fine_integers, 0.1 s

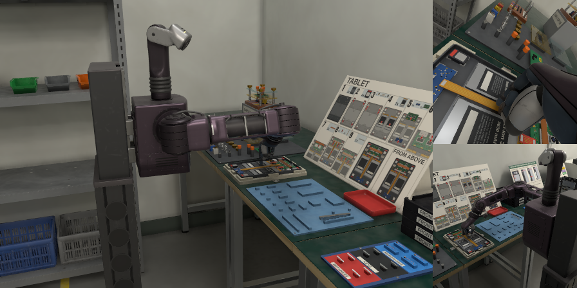R 438 181 34, -14 1 -99, 10 99 0, 0, tips 18 37 68, 14 42 105, 5 37 63, -9 34 56, -18 32 50. Base. Camera -90 -1266 565, 23 93 -28, 97 -24 -2
43820,18066,3421,-1573,-30011,-111,0,1776,3690,6794,1437,4215,10525,510,3688,6276,-859,3375,5564,-1846,3230,5001,0,0,0

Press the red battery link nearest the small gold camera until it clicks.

47013,19699,3590,-1571,-30011,-113,0,1770,3682,6787,1442,4069,10511,505,3618,6290,-861,3376,5555,-1835,3233,4991,7,7,4
